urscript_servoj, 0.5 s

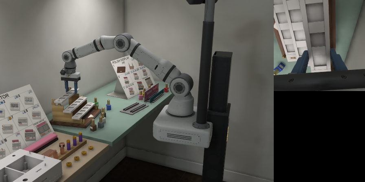R joints 2 53 60 0 67 -96, 756 -26 153, 0 0 -100, 100 8 0, 47. Torso joints 522. Camera -242 1734 807, 29 -90 -31, -95 -31 1
servoj([0.0363, 0.9198, 1.0490, -0.0026, 1.1763, -1.6815])
rq_move(145)
set_torso([0.522])

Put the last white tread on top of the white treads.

servoj([0.0360, 0.9294, 1.0528, -0.0027, 1.1630, -1.6899])
rq_move(168)
